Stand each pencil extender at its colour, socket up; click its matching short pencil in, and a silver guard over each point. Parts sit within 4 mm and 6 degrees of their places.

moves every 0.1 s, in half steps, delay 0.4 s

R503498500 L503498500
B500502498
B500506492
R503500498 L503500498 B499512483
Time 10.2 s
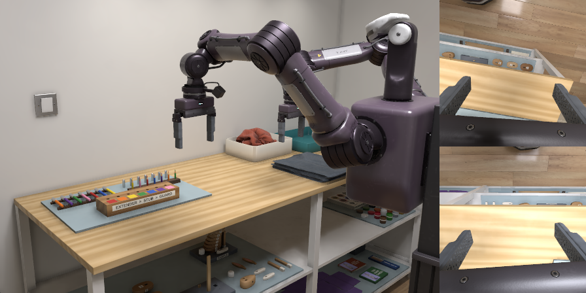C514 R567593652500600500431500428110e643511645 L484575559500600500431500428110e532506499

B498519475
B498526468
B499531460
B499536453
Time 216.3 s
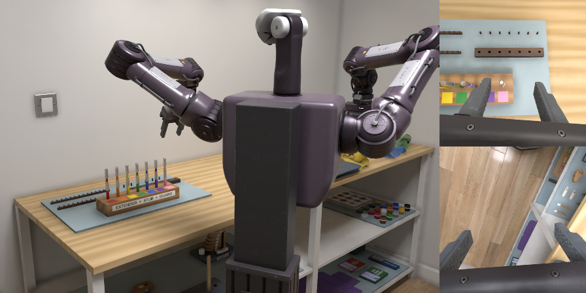C514 R623589631500600500408500539110e643508558 L457589665471585544583500556060e435515576

hold
hold
hold
hold
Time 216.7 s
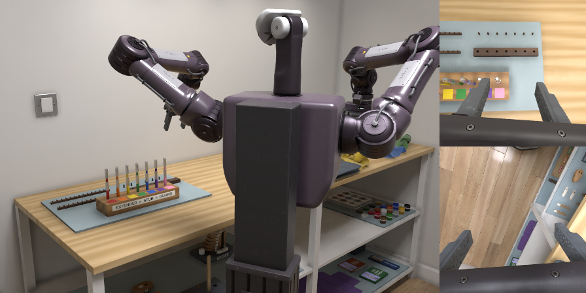C514 R623589631500600500408500539110e643508558 L458586665471585544583500556060e436514576

hold
hold
hold
hold
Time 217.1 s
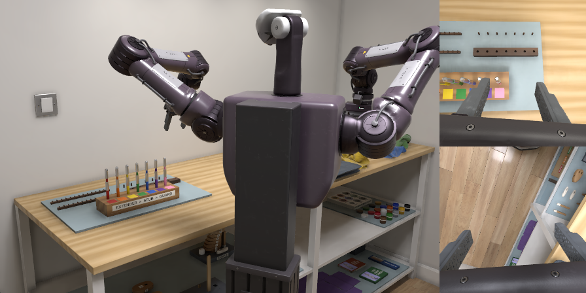C514 R623589631500600500408500539110e643508558 L459585665471585544583500556060e436514576

hold
hold
hold
hold
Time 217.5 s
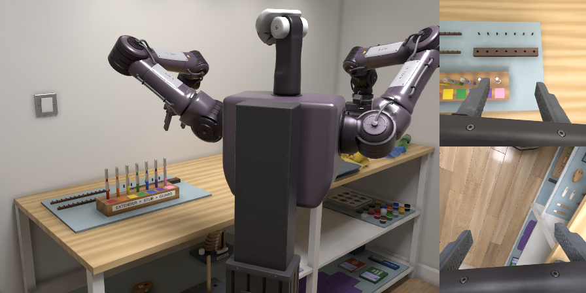C514 R623589631500600500408500539110e643508558 L458585665471585544583500556060e436514576

hold
hold
hold
hold
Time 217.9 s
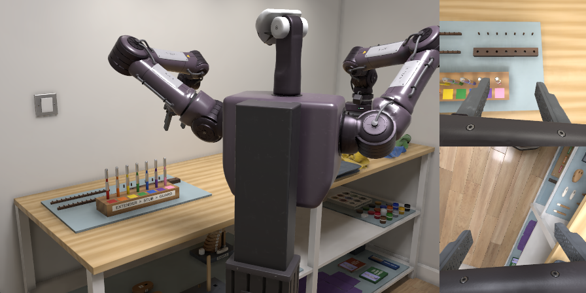C514 R623589631500600500408500539110e643508558 L458585665471585544583500556060e436514576

done
